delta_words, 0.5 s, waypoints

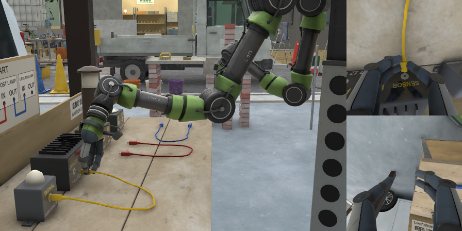R 211 338 1929, -25 94 21, 1 22 -98, 46, tips 0 -32 146, 12 31 147, -12 31 147. L -249 416 1074, -17 98 -8, -23 -11 -97, 8, tips 0 12 144, 12 -12 146, -12 -12 147. Base. Camera 1290, 0 23 97, 100 1 0

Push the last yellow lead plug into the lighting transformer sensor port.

R right 0 open 1t500500500i500500500m500500500 L left 24 up 1 away 3 tipaway 0 close 8t500478489i500518491m500521490 B500500500
